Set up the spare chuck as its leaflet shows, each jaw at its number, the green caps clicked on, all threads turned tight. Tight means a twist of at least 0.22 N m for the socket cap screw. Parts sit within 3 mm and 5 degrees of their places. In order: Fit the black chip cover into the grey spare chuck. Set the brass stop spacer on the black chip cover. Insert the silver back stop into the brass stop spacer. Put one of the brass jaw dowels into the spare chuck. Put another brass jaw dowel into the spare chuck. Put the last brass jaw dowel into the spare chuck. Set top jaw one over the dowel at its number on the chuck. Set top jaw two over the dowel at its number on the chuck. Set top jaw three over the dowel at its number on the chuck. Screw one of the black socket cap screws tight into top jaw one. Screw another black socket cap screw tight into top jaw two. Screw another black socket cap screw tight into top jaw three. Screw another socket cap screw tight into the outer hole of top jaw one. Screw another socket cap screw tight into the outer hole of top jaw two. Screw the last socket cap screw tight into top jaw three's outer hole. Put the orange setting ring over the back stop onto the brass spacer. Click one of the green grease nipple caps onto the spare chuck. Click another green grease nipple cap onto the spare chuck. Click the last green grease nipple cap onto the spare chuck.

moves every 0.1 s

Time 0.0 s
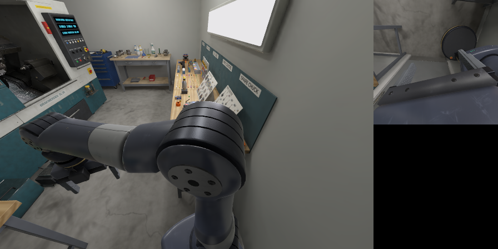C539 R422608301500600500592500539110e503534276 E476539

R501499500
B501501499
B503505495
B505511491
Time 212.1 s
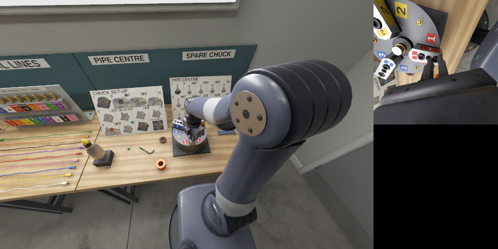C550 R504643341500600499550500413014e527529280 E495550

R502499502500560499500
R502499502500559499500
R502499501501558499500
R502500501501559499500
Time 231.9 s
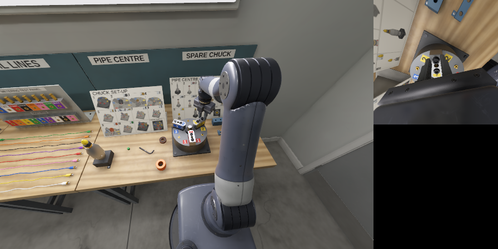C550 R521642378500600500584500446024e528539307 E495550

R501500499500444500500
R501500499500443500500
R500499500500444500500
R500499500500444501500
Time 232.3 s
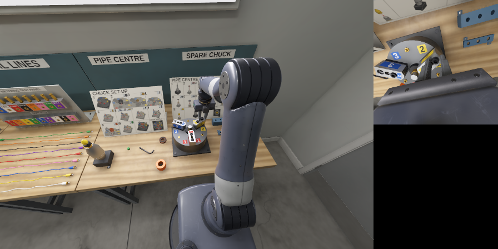C550 R521642378500600500596500526024e528539307 E495550

R501500499500444501500
R501500499500443500500
R500499499500443500500
R500499499500443500500
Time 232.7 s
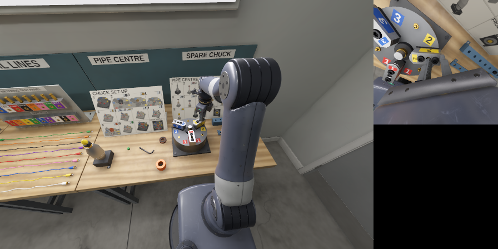C550 R520642378500600500543500590024e528539307 E495550

R501499499500445501500
R501499499500444501500
R501499500501444500500
R500499500501449500476
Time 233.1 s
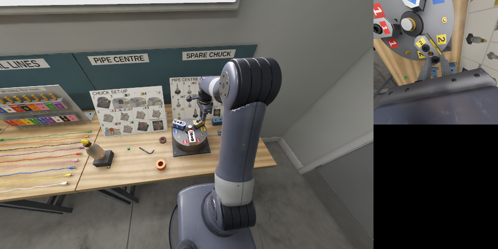C550 R521642378500600500462500593024e528539306 E495550

R500500499500468500500
R500500499500487500500
hold
R500500500500504500500
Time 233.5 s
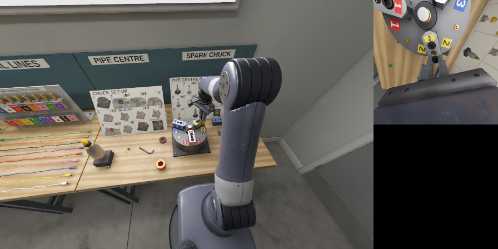C550 R521642378500600500437500577015e528539306 E495550

R500500500500524500500
R500500500500545500500
R500500500500555500500
R500500501501557500500
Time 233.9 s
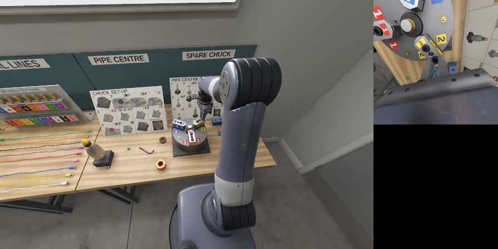C550 R521642378500600500485500599015e528539307 E495550

R500500501501558500500
R500500501500557500500
R500500501500557500500
R500500501501558500500
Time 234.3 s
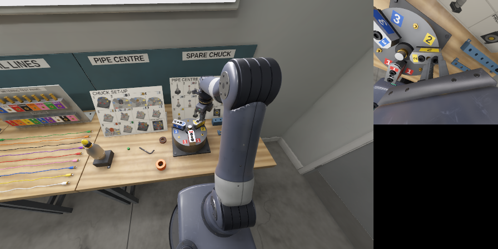C550 R521642378500600499564500577015e528539307 E495550

R500500502501558500500
R500500502500557499500
R501500502500558499500
R501500502501558499500
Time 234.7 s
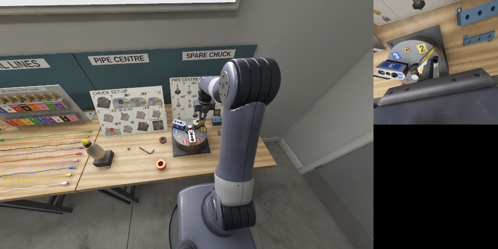C550 R520642378500600499600500503015e528539307 E495550

R501500502502558499500
R501500502501557499500
R501500502501558500500
R501500502501556500500
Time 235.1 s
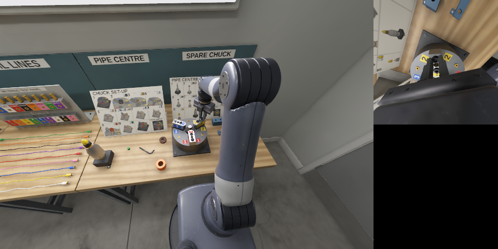C550 R520642378500600499568499427015e528539307 E495550

R501500502501557499500
R502500501501557499500
R502500501501558499500
R502500501500558500500
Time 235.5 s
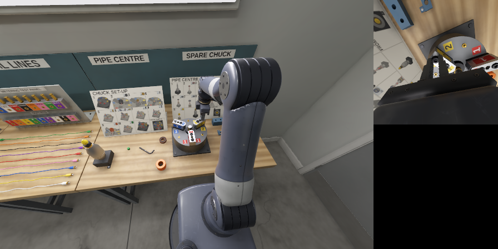C550 R520642378500600499491499400015e528539307 E495550

R502500501500558499500
R502500501501558499500
R502500501501557499500
R501500501501553499500
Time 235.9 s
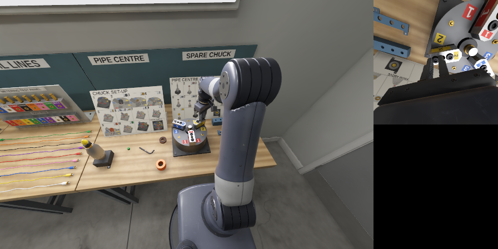C550 R520642378500600500420499440015e528539307 E495550

R501500500500534499500
R501500500500513500500
hold
hold
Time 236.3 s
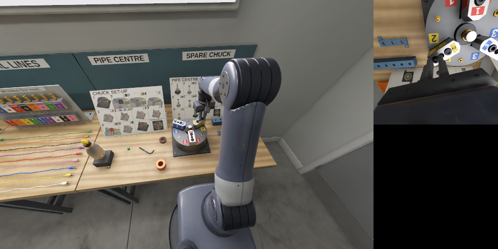C550 R520642378500600500405500467015e528539307 E495550

R501500500501500500510
R501500500501500500509
hold
hold
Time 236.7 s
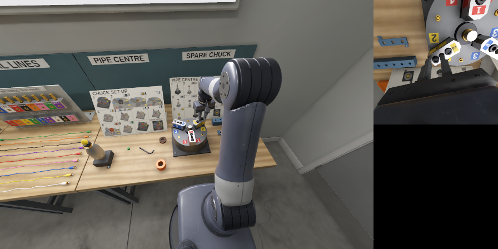C550 R520643378500600500406500467024e528539307 E495550

R501499499500496500500
R501499499500477500500
R501499500500456500500
R500499500500445500500
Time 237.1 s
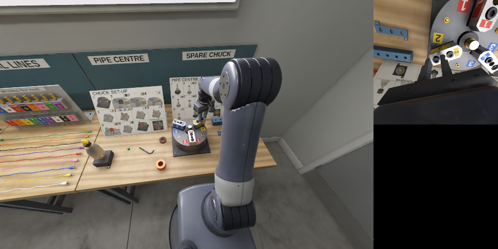C550 R521642378500600500422500438024e528539307 E495550

R500499499500444500500
R500499499500444501500
R501499499500444501500
R501500499500444500500
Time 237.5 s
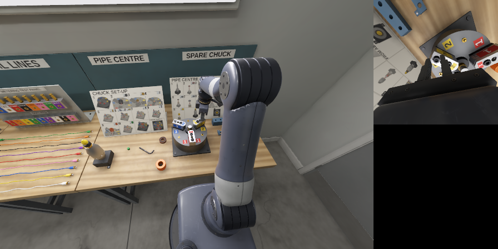C550 R520642378500600500493500400024e528539307 E495550

R501500499500443500500
R500500499500444500500
R500499499500444500500
R500499499500444500500
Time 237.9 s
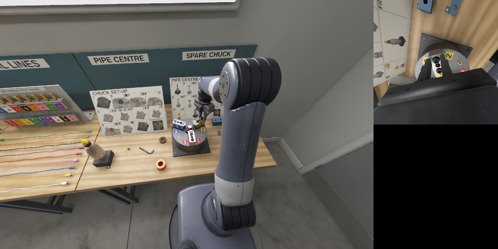C550 R520642378500600500571500429024e528539306 E495550

R501499500500444501500
R501500500500443501500
R501500499500443500500
R500499499500443500500
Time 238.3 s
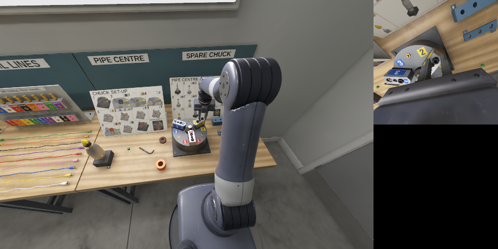C550 R521642378500600500600500506024e528539307 E495550

R500499499500444500500
R501499499500444500500
R501499499500444500500
R501499499500443501500
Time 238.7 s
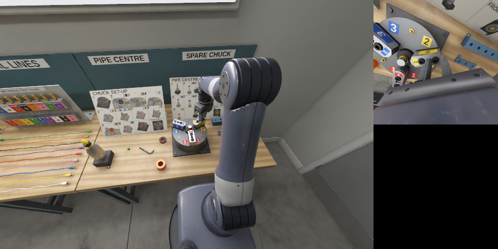C550 R521642378500600500561500579024e528539306 E495550

R500500499500445501500
R500500500500444500500
R500500500500443500500
R501499499500443500500
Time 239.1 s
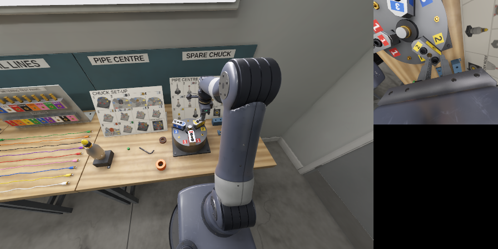C550 R520642378500600500482500598024e528539307 E495550

R501499499500448500476
R501499499500467500500
hold
R500500500501498501500
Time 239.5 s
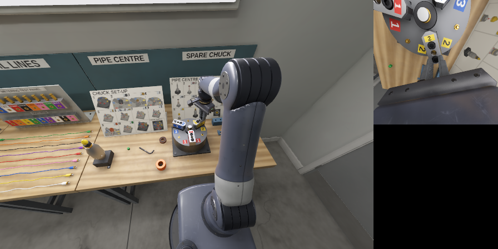C550 R521642378501600500437501578016e528539307 E495550

R500500500501504501500
R500500500500524500500
R500500500500545500500
R500500500500554500500
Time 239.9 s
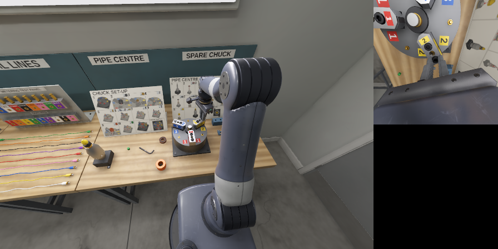C550 R521642378500600500466500594015e528539307 E495550

R500500500500556500500
R500500500500557500500
R500500501500557499500
R500500501500556499500
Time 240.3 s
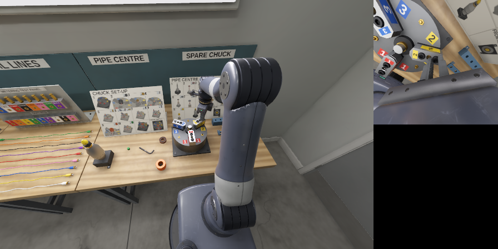C550 R521642378500600499547500588015e528539307 E495550

R500500501501557500500
R500500501501557500500
R500500501501557500500
R500500501501557500500
